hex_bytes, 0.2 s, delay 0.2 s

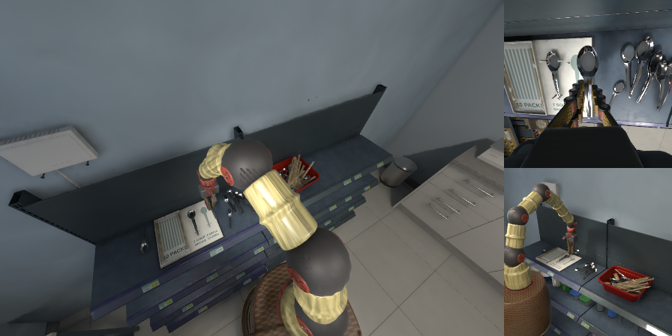R -226 836 465, -11 99 -3, 87 12 48, 15. Base. Camera 956, 0 75 66, 100 0 0

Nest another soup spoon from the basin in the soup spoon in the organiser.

7F36D68B3800800800EF9800800800
